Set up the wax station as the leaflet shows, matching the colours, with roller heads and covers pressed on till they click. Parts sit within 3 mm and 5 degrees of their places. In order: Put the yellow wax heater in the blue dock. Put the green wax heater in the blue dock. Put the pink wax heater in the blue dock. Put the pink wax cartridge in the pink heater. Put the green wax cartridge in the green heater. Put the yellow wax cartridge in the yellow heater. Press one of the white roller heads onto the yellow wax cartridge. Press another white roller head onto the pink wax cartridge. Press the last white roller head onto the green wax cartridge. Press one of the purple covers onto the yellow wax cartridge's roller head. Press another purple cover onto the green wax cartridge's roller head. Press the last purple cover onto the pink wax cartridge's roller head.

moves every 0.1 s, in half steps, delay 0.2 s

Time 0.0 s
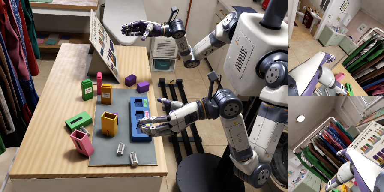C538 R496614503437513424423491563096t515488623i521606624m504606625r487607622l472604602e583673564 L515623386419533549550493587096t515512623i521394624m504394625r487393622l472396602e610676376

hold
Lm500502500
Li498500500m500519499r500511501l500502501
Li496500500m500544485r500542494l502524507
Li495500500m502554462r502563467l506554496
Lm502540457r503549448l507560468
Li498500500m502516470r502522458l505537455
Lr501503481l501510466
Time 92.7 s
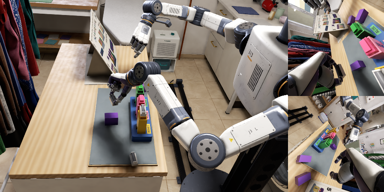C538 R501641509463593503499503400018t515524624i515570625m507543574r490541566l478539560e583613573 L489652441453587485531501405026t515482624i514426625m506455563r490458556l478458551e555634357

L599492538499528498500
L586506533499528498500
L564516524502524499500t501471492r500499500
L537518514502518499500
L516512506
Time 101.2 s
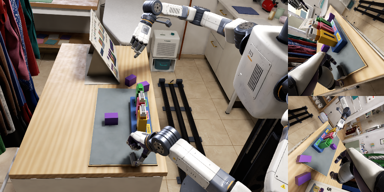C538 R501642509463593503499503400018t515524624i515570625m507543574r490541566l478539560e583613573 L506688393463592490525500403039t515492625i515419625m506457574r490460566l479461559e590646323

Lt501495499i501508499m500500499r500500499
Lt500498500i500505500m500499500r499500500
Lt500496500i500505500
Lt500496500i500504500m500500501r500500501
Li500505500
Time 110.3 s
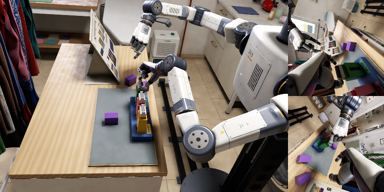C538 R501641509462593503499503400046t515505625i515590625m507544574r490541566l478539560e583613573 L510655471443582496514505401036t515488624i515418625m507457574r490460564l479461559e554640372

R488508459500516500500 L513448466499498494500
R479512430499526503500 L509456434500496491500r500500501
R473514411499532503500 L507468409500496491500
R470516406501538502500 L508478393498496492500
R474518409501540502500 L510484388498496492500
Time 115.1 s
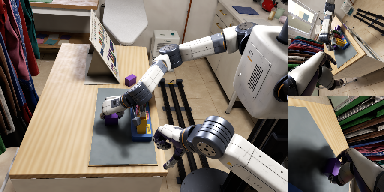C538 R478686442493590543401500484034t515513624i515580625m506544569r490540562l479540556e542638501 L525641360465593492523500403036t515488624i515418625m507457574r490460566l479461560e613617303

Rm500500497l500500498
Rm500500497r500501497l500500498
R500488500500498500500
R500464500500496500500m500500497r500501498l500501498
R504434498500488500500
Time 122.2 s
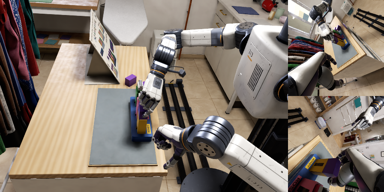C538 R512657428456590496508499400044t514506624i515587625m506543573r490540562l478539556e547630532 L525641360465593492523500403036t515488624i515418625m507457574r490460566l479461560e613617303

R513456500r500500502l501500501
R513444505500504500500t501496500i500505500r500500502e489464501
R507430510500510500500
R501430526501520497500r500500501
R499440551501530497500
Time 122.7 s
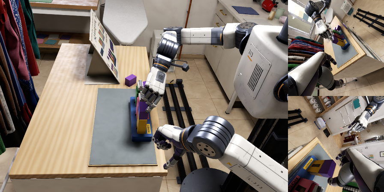C538 R515646429456590497505499400049t515503624i515591625m506544574r490540565l479539559e545623532 L525642360465593492523500403036t515488624i515418625m507457574r490460566l479461560e613618303

R500460577500536496500t500499500
R499476595498538496500
R499492604498540496500
R498504606501540497500
R499516608501540497500
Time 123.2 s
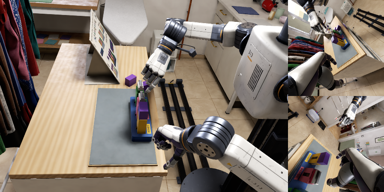C538 R515636448460591509476499403051t515502624i515592625m506544574r490540566l479539559e550618544 L525641360465593492523500403036t515488624i515418625m507457574r490460566l479461560e613617303

R499524608501538497500
R499532608500538496500
R498538606498538496500
R499548604498538496500e576492560
R500556597499536498500
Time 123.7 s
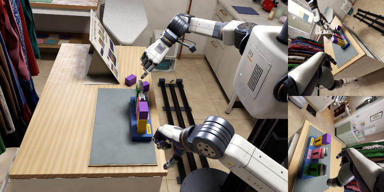C538 R515643475467592520446499416051t515502624i515592625m506544574r490540566l479539559e567619562 L525641360465593492523501403036t515488624i515418625m507457574r490460566l479461560e613617303

R500566590499534498500
R498574582499534498500
R498584573499532498500 L500500500
R498592558499528498500
R499592542499522498500
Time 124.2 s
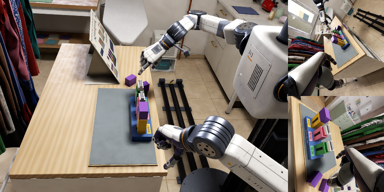C538 R515659498476593528423500436051t515502624i515592625m506544574r490540566l479539559e584618573 L525641360465593492523500403036t515488624i515418625m507457574r490460566l479461560e613617303

R500582524500518500500
R500556509500512500500
R499528503
R498508501
R500502500
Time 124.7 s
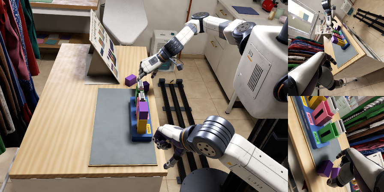C538 R515676504481593530415500447051t515502624i515592625m506544574r490540566l479539559e587623573 L525641360465593492523500403036t515488624i515418625m507457574r490460566l479461560e613617303

hold
hold
hold
R498522505t500503500i500497500
R495542509500498500500t500510501i500491501m500500498r500500498l500500499
R495550509t500505500i500495500m500500501r500500501l500500501
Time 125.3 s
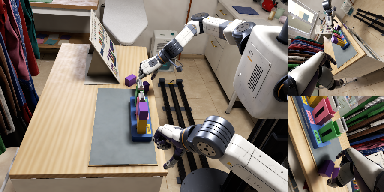C538 R514677504481593530415500447050t515502624i515591625m506544574r490540566l479539559e587623573 L525641360465593492523500403036t515488624i515418625m507457574r490460566l479461560e613617303

R494540507t500504500i500496500m500499500r500500501l500500501
R498526505t500511499i500489499m500500498r500501498l500500499
R499510503t500503500i500496500m499500500r500501500l500500499
Rt500497500i500503500m500500501r500500501l501500500
Rt500502500i500497500
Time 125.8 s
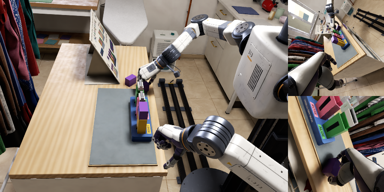C538 R514686505481593530416500446036t515511624i515582626m506544573r490541565l478539559e588625573 L525641360465593492523500403036t515488624i515418625m507457574r490460566l479461560e613617303

Rt500512499i501487499m500500499r500500498l500500499
Rt501520497i502479497m500500497r500500497l500500497
Rt501522497i502478496r500500497
Rt502523497i502477496m500500497r500500497l501501497
Rm500500497r500500497
Rt502523496m500500497r500500497l501501498
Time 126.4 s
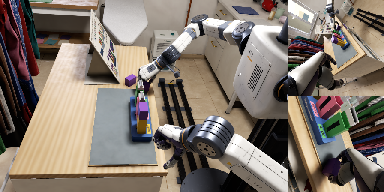C538 R514686506481593530416500446034t515513624i515580625m506543571r490540563l479539557e588625573 L525641360465593492523500403036t515488624i515418625m507457574r490460566l479461560e613617303

Rt501523496m500500497r500500497l500500498
hold
Rm500500497r500501497l500500498
R500486500
R500464500m500500497l500501498
R499436498500494500500
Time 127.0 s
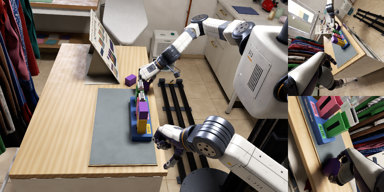C538 R514686506481593530416500446034t515513624i515580625m506544566r490541558l479540552e588625573 L525641360465593492523500403036t515488624i515418625m507457574r490460566l479461560e613617303

R499412494500488500500m500501498r499501499l500501499
R500396487500480500500
R498390477500474500500e494460505
R497396469499468498500
R494404459499464498500
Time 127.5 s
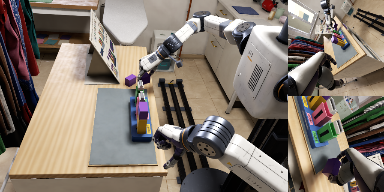C538 R513667504478593528422500438034t515513624i515580625m506545563r490542556l478542551e588618575 L525641360465593492523500403036t515488624i515418625m507457574r490460566l479461560e613617303

R494420452499460498500
R493432451500460500500
R494446448500460500500
R494458448500460500500
R493466446500460500500
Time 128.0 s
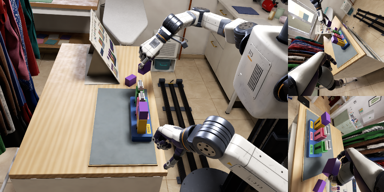C538 R512645491470593519448500415034t515513624i515580625m506545563r490542556l478542551e580614572 L525641360465593492523500403036t515488624i515418625m507457574r490460566l479461560e613617303

R492476449499460498500
R492484449499460498500
R493494451500462500500
R494502452500462500500
R494514459500462500500
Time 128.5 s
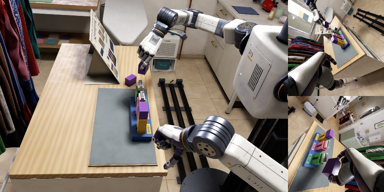C538 R510639478466594508480501402034t515513624i515580625m506545563r490542556l478542551e570616565 L525641360465593492523500403036t515488624i515418625m507457574r490460566l479461560e613617303

R494524468499464498500
R496532477500472500500
R497528488500480500500
R500516496
hold
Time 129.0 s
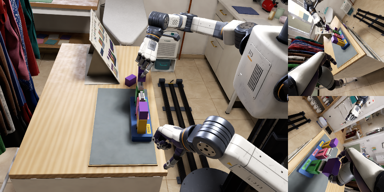C538 R509644471465594499505501400034t515513624i515580625m506545563r490542556l478542551e565620560 L525641360465593492523500403036t515488624i515418625m507457574r490460566l479461560e613617303

hold
hold
R500502500
hold
hold
hold
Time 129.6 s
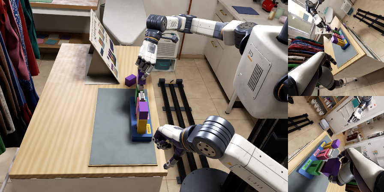C538 R509645470465594498508501400034t515513624i515580625m506545563r490542556l478542551e565620560 L525641360465593492523500403036t515488624i515418625m507457574r490460566l479461560e613617303

hold
R500504500499500503500
R500508500497500503500
R501512502497500503500
R501512502
R500512500
R501512497
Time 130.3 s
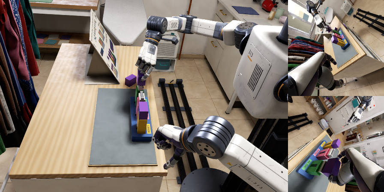C538 R509647470463593497508500400034t515513624i515580625m506545563r490542556l478542551e566621561 L525641360465593492523500403036t515488624i515418625m507457574r490460566l479461560e613617303

R501514497e504500505
R500514500e504498505
R501512502
R500512500
R500512500
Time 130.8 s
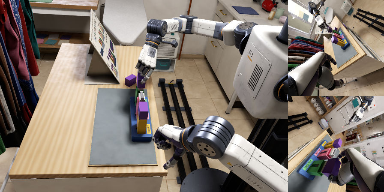C538 R509650470463593497508500400034t515513624i515580625m506545563r490542556l478542551e567621561 L525641360465593492523500403036t515488624i515418625m507457574r490460566l479461560e613617303

R500512500
R500512500
R500512500
R500512500
R500514500
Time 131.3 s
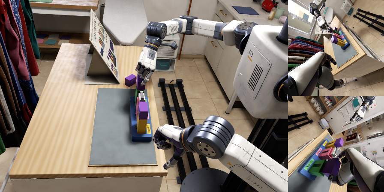C538 R509653470463593497508500400034t515513624i515580625m506545563r490542556l478542551e567622561 L525641360465593492523500403036t515488624i515418625m507457574r490460566l479461560e613617303

R500514500
R500512500
R500512500
R500512500
R500512500
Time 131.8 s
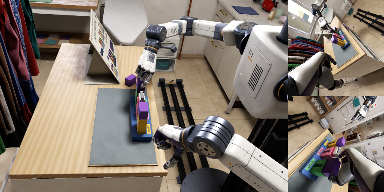C538 R509657470463593497508499400034t515513624i515580625m506545563r490542556l478542551e568624561 L525641360465593492523500403036t515488624i515418625m507457574r490460566l479461560e613617303

R500510500
hold
Rt503523496r500501499
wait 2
R500502500t502514498i501486498
R500500500500500500500t500502500i500498500
R500500500t500498500i500502500
Rt500497500i500504500
